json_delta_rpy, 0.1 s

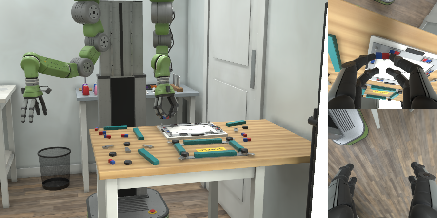R 306 -464 74, 0 1 -100, 92 -38 0, 126, tips 18 -74 147, 18 74 147, -18 74 147, -18 -74 147. L 407 149 70, 27 7 -96, -26 97 -1, 28, tips 18 22 147, 18 -22 147, -18 -14 145, -18 17 145. Base. Camera 2313 -312 509, -95 22 -20, 23 97 0

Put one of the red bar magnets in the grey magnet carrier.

{"left": {"position": {"x": 0.8, "y": 9.9, "z": -4.3}, "rotation": {"roll": -0.1, "pitch": -0.2, "yaw": -4.1}, "grip": 0.10, "middle": {"middle_x": 0.0, "middle_y": -1.3, "middle_z": 0.3}}}
